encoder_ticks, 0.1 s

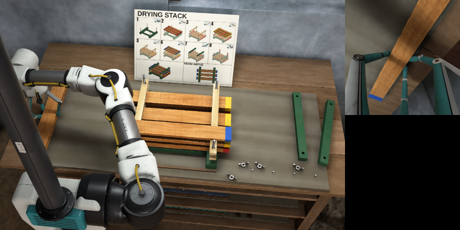R joints 97 -17 -99 69 94 -82 -5, 538 285 33, 0 0 -100, 0 100 0, 47, tips 0 -43 199, 15 18 196, -15 18 196. Torso joints 283. Base. Camera -348 -327 1302, 59 7 -81, 10 -99 -1
3148,1854,921,2831,3121,1120,1993,47,0,-43,199,15,18,196,-15,18,196,283,0,0,2048

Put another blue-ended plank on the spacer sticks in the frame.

3149,1854,921,2831,3121,1119,1993,32,0,-6,190,10,-10,190,-10,-10,190,283,0,0,2048
